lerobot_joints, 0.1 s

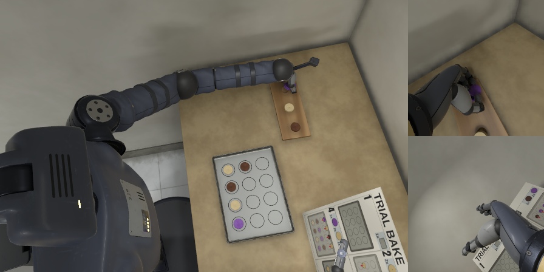R joints 6 38 -12 131 -27 -42 149, 556 -246 370, 81 56 17, 55 -83 11, 96, tips 15 -12 123, 21 106 124, 4 106 125, -13 107 122, -28 104 102. L joints 48 29 -39 55 22 -74 98, 691 370 17, 23 -28 -93, -24 -94 23, 16, tips 17 -24 106, 17 -66 107, 6 -43 72, -10 -40 64, -22 -39 58. Torso joints 767. Camera 320 -185 1091, -1 40 -92, 95 -27 -12
{"right_j1.pos": 5.9, "right_j2.pos": 38.1, "right_j3.pos": -11.9, "right_j4.pos": 131.2, "right_j5.pos": -27.4, "right_j6.pos": -41.5, "right_j7.pos": 149.1, "right_grip.pos": 100, "right_thumb_x.pos": 14.9, "right_thumb_y.pos": -12.0, "right_thumb_z.pos": 123.1, "right_index_x.pos": 21.1, "right_index_y.pos": 105.7, "right_index_z.pos": 124.2, "right_middle_x.pos": 3.9, "right_middle_y.pos": 106.3, "right_middle_z.pos": 125.3, "right_ring_x.pos": -12.5, "right_ring_y.pos": 106.7, "right_ring_z.pos": 121.6, "right_little_x.pos": -28.1, "right_little_y.pos": 104.4, "right_little_z.pos": 102.2, "left_j1.pos": 48.1, "left_j2.pos": 28.7, "left_j3.pos": -39.4, "left_j4.pos": 55.3, "left_j5.pos": 21.6, "left_j6.pos": -73.6, "left_j7.pos": 97.8, "left_grip.pos": 17, "left_thumb_x.pos": 16.9, "left_thumb_y.pos": -23.6, "left_thumb_z.pos": 105.8, "left_index_x.pos": 17.5, "left_index_y.pos": -66.4, "left_index_z.pos": 107.3, "left_middle_x.pos": 6.4, "left_middle_y.pos": -43.2, "left_middle_z.pos": 71.9, "left_ring_x.pos": -9.7, "left_ring_y.pos": -40.4, "left_ring_z.pos": 63.8, "left_little_x.pos": -21.6, "left_little_y.pos": -39.3, "left_little_z.pos": 57.7, "t1.pos": 767.2}

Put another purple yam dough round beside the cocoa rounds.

{"right_j1.pos": 5.9, "right_j2.pos": 38.1, "right_j3.pos": -11.9, "right_j4.pos": 131.2, "right_j5.pos": -27.4, "right_j6.pos": -41.5, "right_j7.pos": 149.1, "right_grip.pos": 100, "right_thumb_x.pos": 14.9, "right_thumb_y.pos": -12.0, "right_thumb_z.pos": 123.1, "right_index_x.pos": 21.1, "right_index_y.pos": 105.6, "right_index_z.pos": 124.3, "right_middle_x.pos": 3.9, "right_middle_y.pos": 106.3, "right_middle_z.pos": 125.3, "right_ring_x.pos": -12.6, "right_ring_y.pos": 106.7, "right_ring_z.pos": 121.6, "right_little_x.pos": -28.2, "right_little_y.pos": 104.3, "right_little_z.pos": 102.2, "left_j1.pos": 49.3, "left_j2.pos": 29.4, "left_j3.pos": -40.7, "left_j4.pos": 55.9, "left_j5.pos": 23.0, "left_j6.pos": -74.5, "left_j7.pos": 98.0, "left_grip.pos": 13, "left_thumb_x.pos": 17.0, "left_thumb_y.pos": -25.6, "left_thumb_z.pos": 106.0, "left_index_x.pos": 17.5, "left_index_y.pos": -63.4, "left_index_z.pos": 107.5, "left_middle_x.pos": 6.4, "left_middle_y.pos": -43.1, "left_middle_z.pos": 70.7, "left_ring_x.pos": -9.7, "left_ring_y.pos": -41.4, "left_ring_z.pos": 61.8, "left_little_x.pos": -20.6, "left_little_y.pos": -40.3, "left_little_z.pos": 55.7, "t1.pos": 767.2}
